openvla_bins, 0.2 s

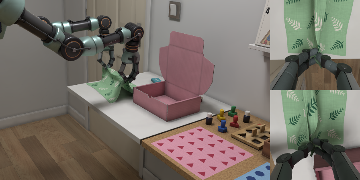R -32 -52 1474, -11 88 47, 89 -13 44, 0, tips 0 -13 145, 12 3 148, -12 4 147. L -149 -128 1666, 6 95 32, -87 20 -45, 0, tips 0 10 146, 12 -2 147, -12 -3 146. Base. Camera 561, 3 -94 -35

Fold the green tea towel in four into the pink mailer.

128 101 111 142 144 146 0 128 128 128 128 128 128 128 128 128 141 99 116 133 144 125 0 128 128 128 128 128 128 128 128 128 128 128 128
